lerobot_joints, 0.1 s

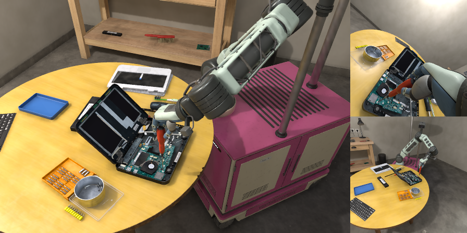R joints 80 -37 110 93 -10 73 89, 696 314 943, 4 -11 -99, 59 -80 11, 6, tips 14 33 104, 16 62 108, 5 42 54, -8 32 49, -18 32 45. Camera 917 862 1523, -32 -68 -66, -91 42 0
{"j1.pos": 80.5, "j2.pos": -36.7, "j3.pos": 109.7, "j4.pos": 92.7, "j5.pos": -9.7, "j6.pos": 73.1, "j7.pos": 89.3, "grip.pos": 8, "thumb_x.pos": 14.1, "thumb_y.pos": 33.3, "thumb_z.pos": 103.9, "index_x.pos": 15.9, "index_y.pos": 62.5, "index_z.pos": 107.9, "middle_x.pos": 5.0, "middle_y.pos": 41.6, "middle_z.pos": 54.0, "ring_x.pos": -8.1, "ring_y.pos": 31.8, "ring_z.pos": 49.4, "little_x.pos": -17.6, "little_y.pos": 32.0, "little_z.pos": 45.4}

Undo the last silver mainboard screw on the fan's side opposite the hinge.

{"j1.pos": 79.4, "j2.pos": -35.7, "j3.pos": 109.8, "j4.pos": 94.3, "j5.pos": -10.8, "j6.pos": 70.3, "j7.pos": 87.9, "grip.pos": 0, "thumb_x.pos": 14.8, "thumb_y.pos": 44.8, "thumb_z.pos": 99.5, "index_x.pos": 15.9, "index_y.pos": 49.7, "index_z.pos": 105.8, "middle_x.pos": 5.0, "middle_y.pos": 41.8, "middle_z.pos": 53.9, "ring_x.pos": -8.3, "ring_y.pos": 31.7, "ring_z.pos": 49.7, "little_x.pos": -17.1, "little_y.pos": 32.0, "little_z.pos": 45.4}
